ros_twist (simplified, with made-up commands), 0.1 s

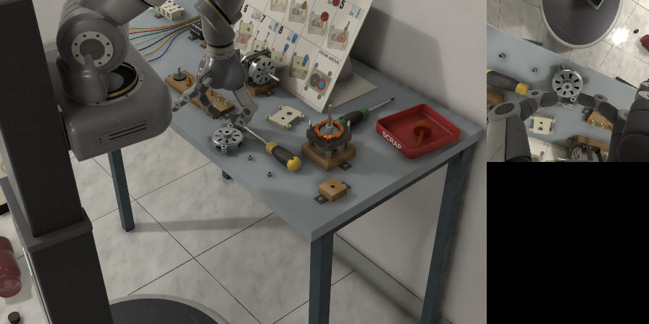R 359 128 70, 0 0 -100, -50 87 -1, 32, tips 0 -29 158, 30 125 157, 0 27 160, -30 124 157. Camera -217 -1133 1046, 34 70 -62, 88 -47 -4

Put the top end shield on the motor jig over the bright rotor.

twist: {linear: {x: 0.000, y: 0.000, z: 0.000}, angular: {x: 0.00, y: 0.00, z: 0.00}}
gripper: {position: 0.032}
thumb: {thumb_x: 0.000, thumb_y: 0.000, thumb_z: 0.000}
index: {index_x: 0.000, index_y: 0.000, index_z: 0.000}
middle: {middle_x: 0.000, middle_y: 0.000, middle_z: 0.000}
ring: {ring_x: 0.000, ring_y: 0.000, ring_z: 0.000}
